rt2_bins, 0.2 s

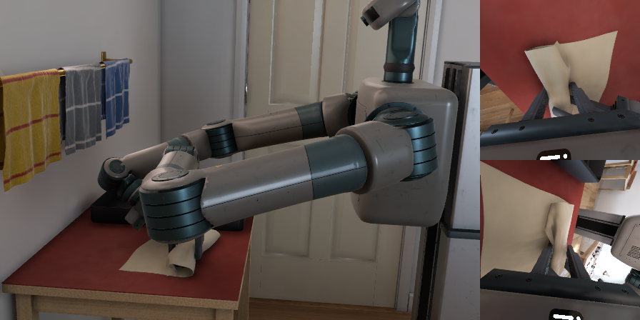R 514 -25 33, -81 14 -57, -57 0 82, 37. L 520 17 22, 2 -35 -94, 99 -9 6, 56. Base. Camera 272 1220 539, 10 -97 -23, -99 -11 3

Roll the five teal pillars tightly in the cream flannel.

0 128 128 129 128 128 128 171 128 128 128 128 129 128 144 128 128 128
